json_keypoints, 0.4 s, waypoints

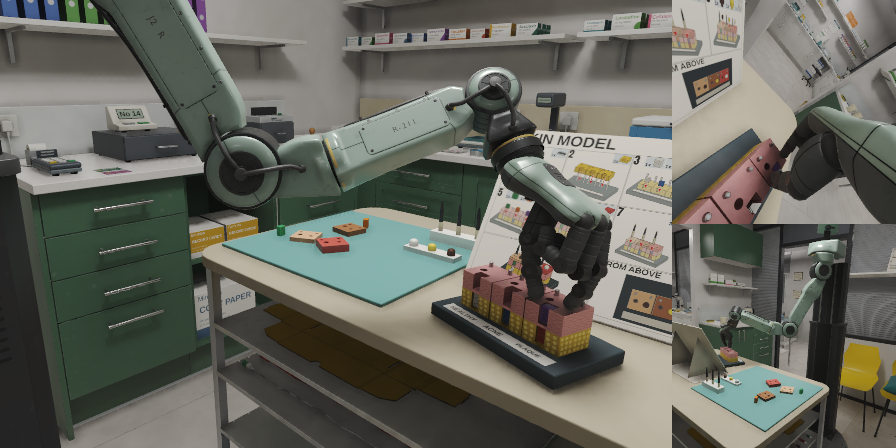R 400 -487 98, -21 0 -98, -11 -99 3, 12, tips 18 35 148, 21 78 150, 9 54 78, -13 50 69. Base. Camera -218 -681 347, 71 65 -27, 67 -74 1
{"arm": {"points": [424.8, -486.7, 215.7, 401.5, -471.3, 97.9, 398.1, -503.4, 98.8], "thumb": [18.5, 34.6, 147.9], "index": [20.6, 78.4, 149.9], "middle": [8.6, 53.6, 77.8], "ring": [-13.3, 50.2, 69.2]}, "base": [0.0, 0.0, 0.000]}

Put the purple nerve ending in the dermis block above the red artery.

{"arm": {"points": [425.6, -481.9, 228.8, 402.5, -462.5, 110.9, 398.8, -503.2, 112.0], "thumb": [20.5, 27.1, 148.9], "index": [19.9, 80.5, 149.9], "middle": [7.4, 53.7, 86.7], "ring": [-13.3, 48.4, 78.9]}}
